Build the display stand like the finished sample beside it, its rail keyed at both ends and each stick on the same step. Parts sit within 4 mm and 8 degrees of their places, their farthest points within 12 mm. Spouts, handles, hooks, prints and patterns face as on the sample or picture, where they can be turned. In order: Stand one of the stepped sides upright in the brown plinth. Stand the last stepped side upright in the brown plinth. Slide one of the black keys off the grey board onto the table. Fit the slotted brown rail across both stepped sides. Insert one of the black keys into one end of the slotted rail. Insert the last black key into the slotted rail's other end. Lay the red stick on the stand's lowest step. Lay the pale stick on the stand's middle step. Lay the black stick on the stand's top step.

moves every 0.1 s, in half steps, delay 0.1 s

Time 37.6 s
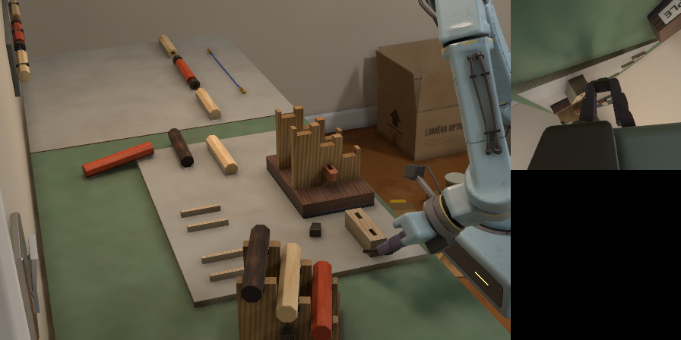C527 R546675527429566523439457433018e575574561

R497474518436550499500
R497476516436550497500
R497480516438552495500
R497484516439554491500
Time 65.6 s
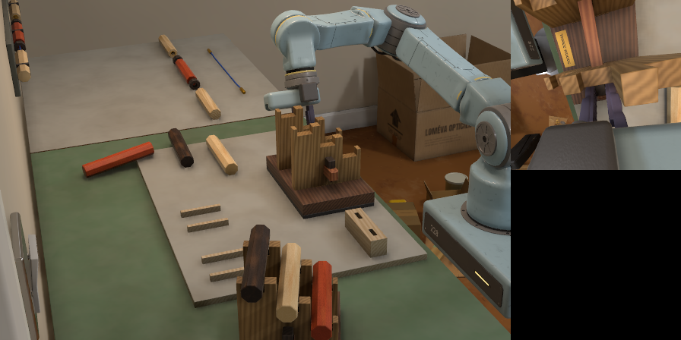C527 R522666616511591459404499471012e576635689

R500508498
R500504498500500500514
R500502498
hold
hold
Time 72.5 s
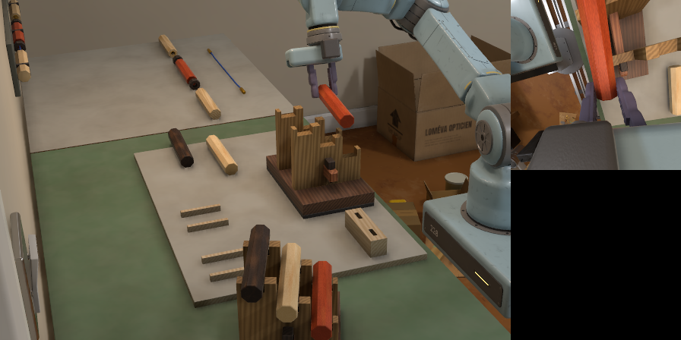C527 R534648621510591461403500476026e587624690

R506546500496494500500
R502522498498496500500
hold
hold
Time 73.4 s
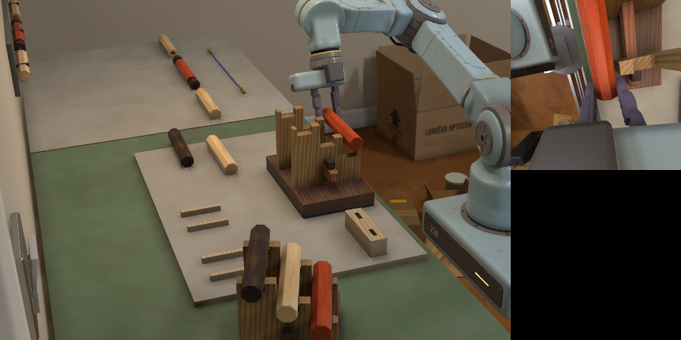C527 R534658620512591460404500471026e587633693

R494522498
R498520498
R500514500
R500508500500500500514
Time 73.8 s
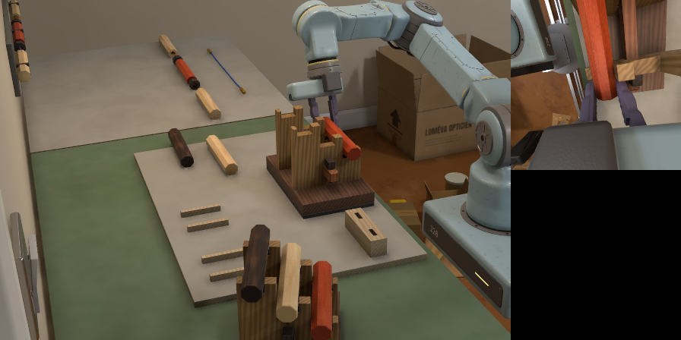C527 R533663619513591461405500470026e586634693

hold
hold
R500500500
hold
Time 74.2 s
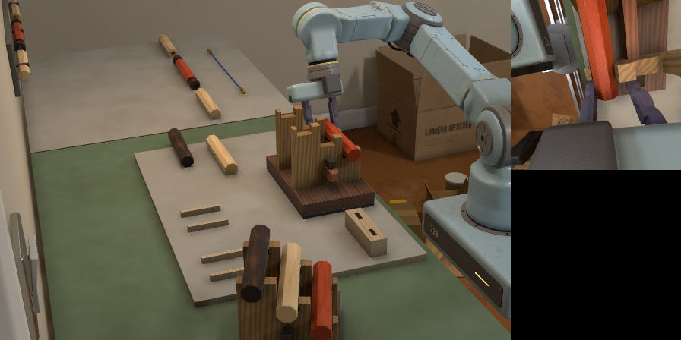C527 R533663620513591460405500470040e586635693

R504494504
R507486510
R503470516e512488501
R493458520502500502500
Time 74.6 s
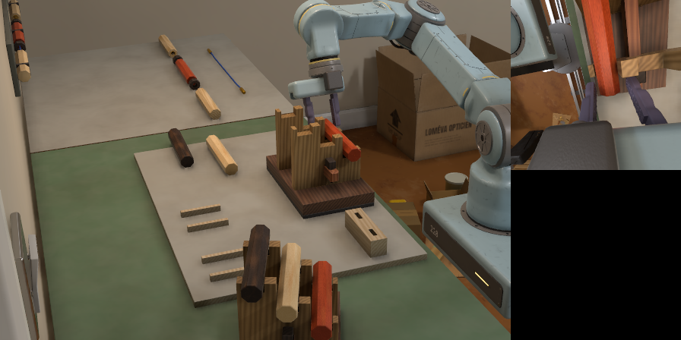C527 R534661621513591460405500470040e587634693

R475460523508500504500
R457474524514500505500
R433500520524500507500
R413522519535500510500e444450459
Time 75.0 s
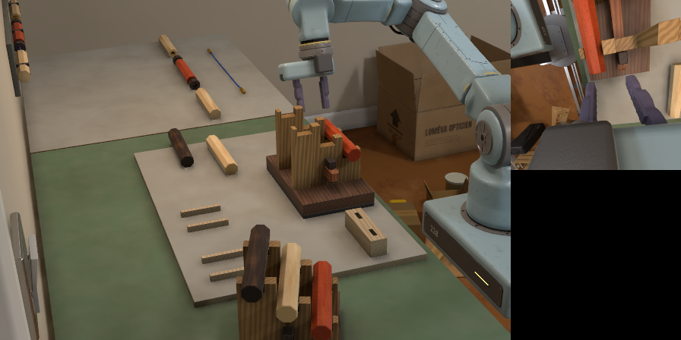C527 R527654626510594468405500470040e587626691

R399538515543498514500e429454450
R393546516547498516500e423462444
R391548514547500516500e419470440
R391548514547500516500e416476434
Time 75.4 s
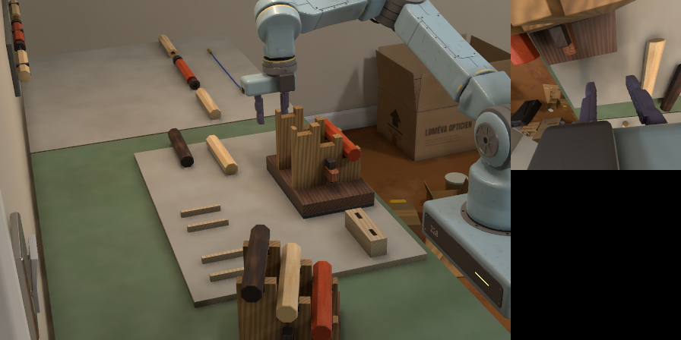C527 R505662630501600499405500470040e573616680

R400542511543500516500e425486438
R412538511537500514500e433494443
R438526507527498511500e454498458
R462516504516498507500
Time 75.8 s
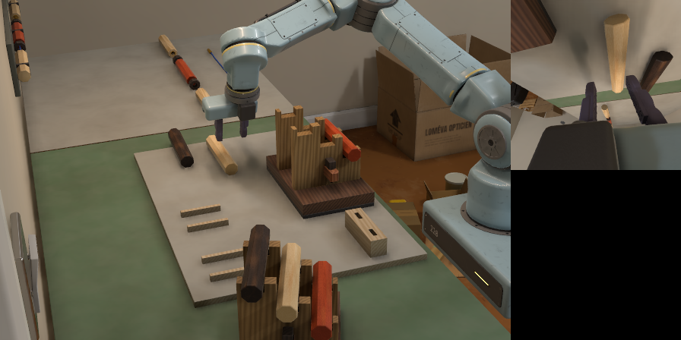C527 R485671632492596527405500470040e556613667

R482508501508500504500
R494504500
hold
hold
R498506502
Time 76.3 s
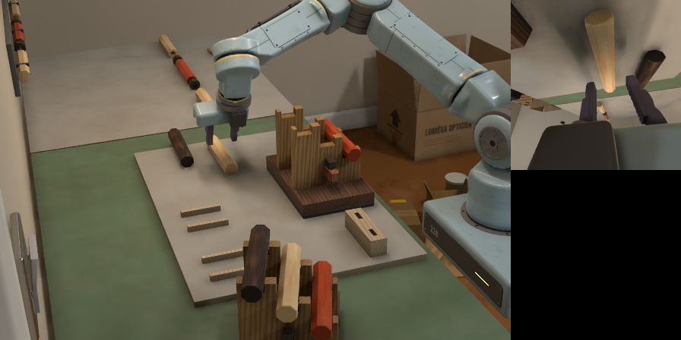C527 R482672633489594533405500470040e552612663

R496514506
R495528510
R495538512
R493540512e491528511
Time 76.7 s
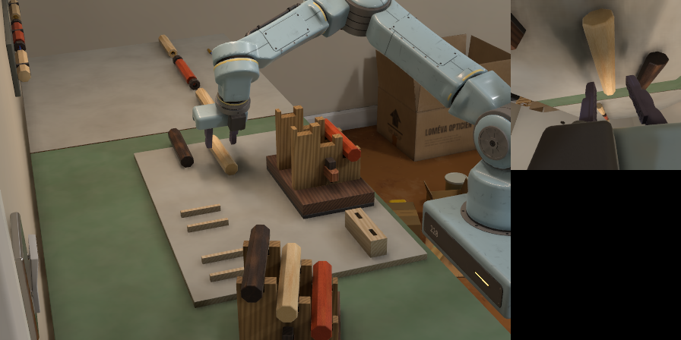C527 R481675634489594532405500469040e552614664

R492532508e490526509
R494524506e492518504
R496512504500498500460e496508500
R498504502e498504500
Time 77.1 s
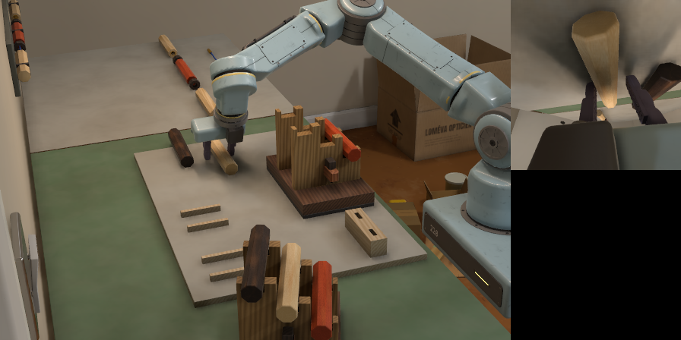C527 R480683636489594532405500469040e550619666

R500502500
hold
hold
hold
